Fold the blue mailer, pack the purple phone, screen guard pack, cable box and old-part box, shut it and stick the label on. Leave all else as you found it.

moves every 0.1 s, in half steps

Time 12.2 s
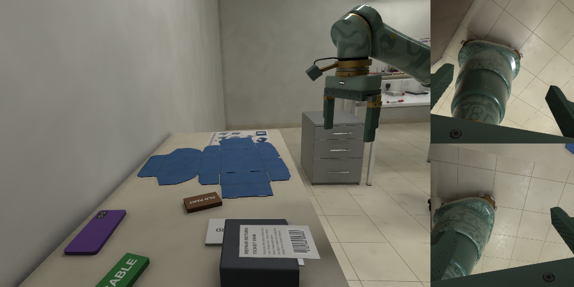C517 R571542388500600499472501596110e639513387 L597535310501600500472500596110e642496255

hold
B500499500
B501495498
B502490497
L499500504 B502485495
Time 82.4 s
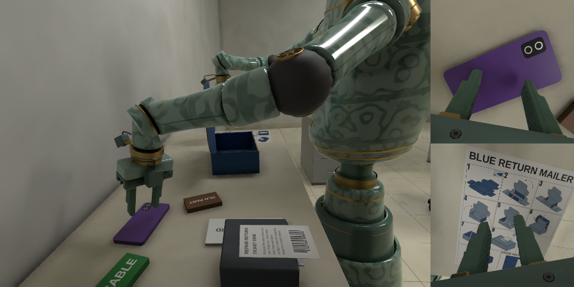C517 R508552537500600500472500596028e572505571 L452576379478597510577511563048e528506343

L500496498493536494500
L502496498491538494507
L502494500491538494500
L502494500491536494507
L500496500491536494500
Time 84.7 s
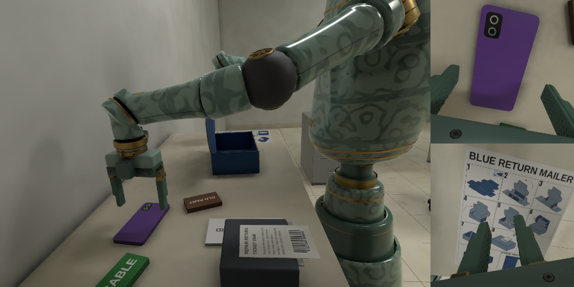C517 R508552537500600500472500596028e572505571 L452573378500600500597500475098e520505354

hold
L496532501500498500500
L493562503500494500500
L497560503
L500538502
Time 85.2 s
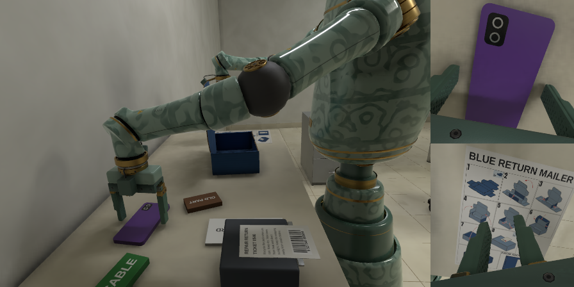C517 R508553537500600500472500596028e572505571 L451583378500600500597500477098e519509359

L500516500
L500504500
hold
hold
L502500500500500500471
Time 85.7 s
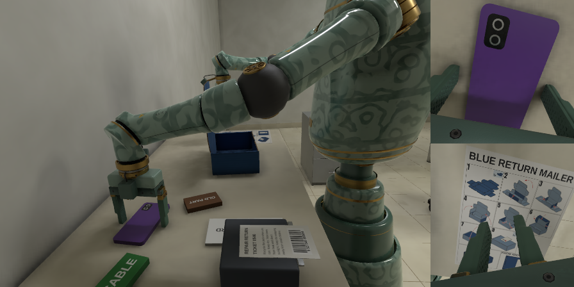C517 R508552537500600500472500596028e572505571 L451585378500600500597500477097e519510360

hold
hold
L500500500500500500496
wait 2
L514476501e509486469
L534454504e520476441
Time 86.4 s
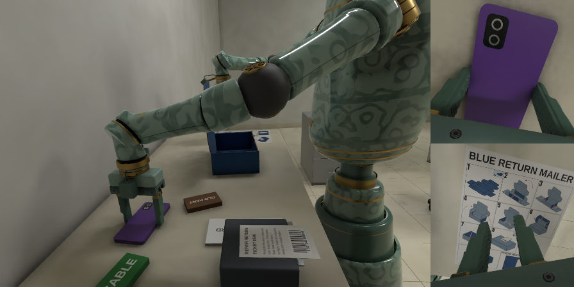C517 R508553537500600500472500596028e572506571 L452583379500600500597500477072e519509358

L561446510e531474427
L584452517500500500500e540476425
L597458526
L597464532
L596468536
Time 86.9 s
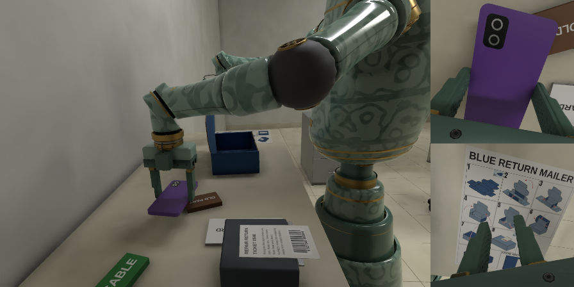C517 R508552537500600500472500596028e572505571 L473571384499600499597501477072e529503340

L593468542
L591470549
L588472557
L582474564500498498500
L576474571
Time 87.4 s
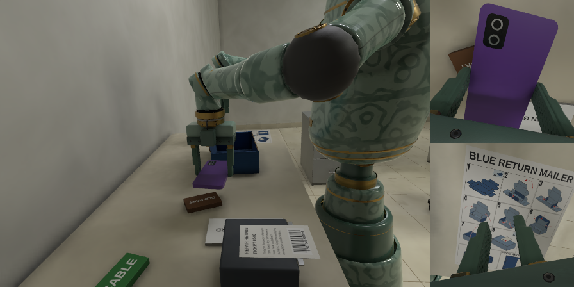C517 R508552537500600500472500596028e572505571 L495565396500600500597500477072e532500335

L571476578500494500500
L563478584500490500500
L555482590502490498500
L546486595502490498500
L535488600500490500500
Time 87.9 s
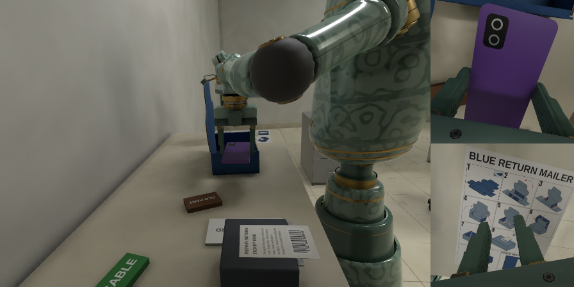C517 R508552537500600500472500596028e572505571 L511559418500600500599500485072e522502349

L528492603500490500500
L517496604502490500500
L509500605502492500500
L501504605502494500500
L495508605
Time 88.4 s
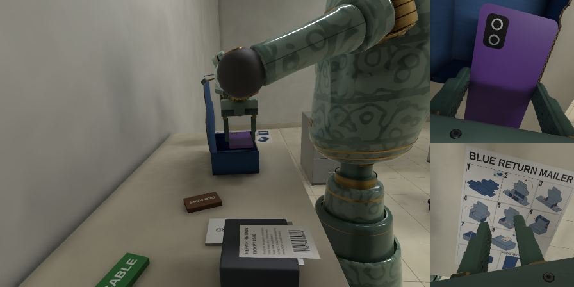C517 R508552537500600501472499596028e572505571 L516559445500600499600500493072e511503376

L487510604502498500500
L483512595e504518591
L489508559
L495502521
L498498500
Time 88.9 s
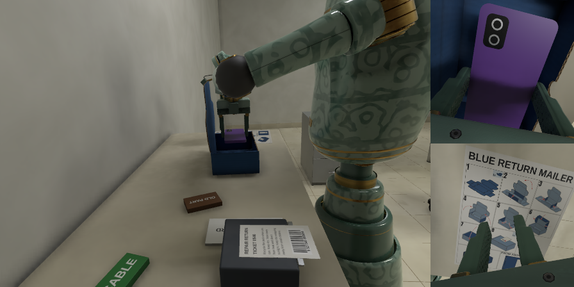C517 R508553537500600500472500596028e572505571 L513562467500600500600500495072e511506395

hold
hold
hold
L498540500
L497582497
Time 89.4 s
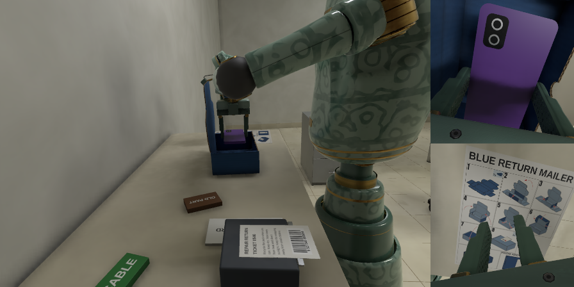C517 R508552537500600500472500596028e572505571 L513565467500600500600500495072e512508395

L497592497
L498578500
L500556500
L500534500
L500516498
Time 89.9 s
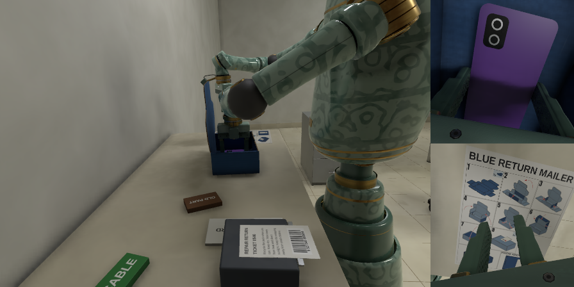C517 R508552537500600500472500596028e572505571 L513583467500600500600500495072e517519395

L500506498500500500511
hold
hold
hold
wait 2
L502456500
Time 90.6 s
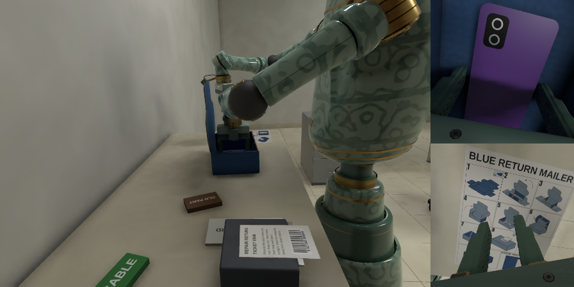C517 R508552537500600500472500596028e572505571 L512584467500600500600500495083e517519395

L502412500
L500392500
L504398493500498500500
L509426467500484500500
L516462438500470500508
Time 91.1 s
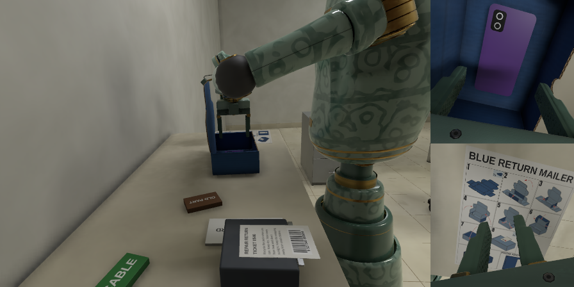C517 R508553537500600500472500596028e572505571 L513561464499600501600501500083e510505391

L516484420498464498500e498486426
L515492415498462498504
L511500416498462500500
L509502416500462500503
L507504415500462498500
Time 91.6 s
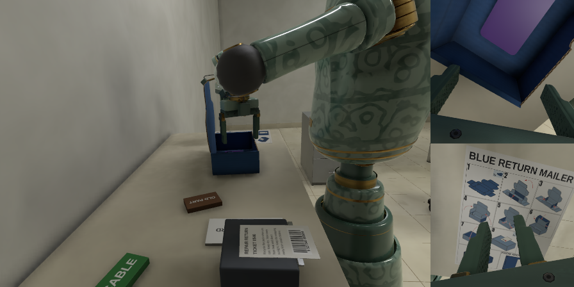C517 R508553537500600500472500596028e572505571 L516559445499600500595500530098e512501370

L505506413498464498503
L503508415498464500500
L499510416500462500500
L498510418500462500500
L496512417498464500503
